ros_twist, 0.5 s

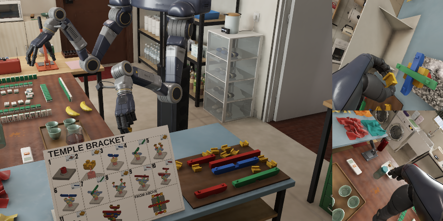R 521 -281 319, 0 0 -100, 100 0 0, 96, tips 15 -12 123, 21 106 124, 4 106 125, -13 107 122, -28 104 102. L 534 339 178, -14 21 -97, -80 -60 -2, 25, tips 15 -28 124, 24 -68 125, 6 -68 125, -10 -43 56, -22 -42 51. Base. Camera 1340 1281 837, -67 -61 -42, -68 73 1

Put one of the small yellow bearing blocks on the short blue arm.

right_twist: {linear: {x: 0.000, y: 0.000, z: 0.000}, angular: {x: 0.00, y: 0.00, z: 0.00}}
right_gripper: {position: 0.096}
right_thumb: {thumb_x: 0.000, thumb_y: 0.000, thumb_z: 0.000}
right_index: {index_x: 0.000, index_y: 0.000, index_z: 0.000}
right_middle: {middle_x: 0.000, middle_y: 0.000, middle_z: 0.000}
right_ring: {ring_x: 0.000, ring_y: 0.000, ring_z: 0.000}
right_little: {little_x: 0.000, little_y: 0.000, little_z: 0.000}
left_twist: {linear: {x: 0.101, y: -0.063, z: 0.002}, angular: {x: -0.01, y: -0.01, z: 0.67}}
left_gripper: {position: 0.010}
left_thumb: {thumb_x: 0.000, thumb_y: 0.000, thumb_z: 0.000}
left_index: {index_x: 0.000, index_y: 0.000, index_z: 0.000}
left_middle: {middle_x: 0.000, middle_y: 0.000, middle_z: 0.000}
left_ring: {ring_x: 0.000, ring_y: 0.000, ring_z: 0.000}
left_little: {little_x: 0.000, little_y: 0.000, little_z: 0.000}
cmd_vel: {linear: {x: 0.000, y: 0.000}, angular: {z: 0.000}}
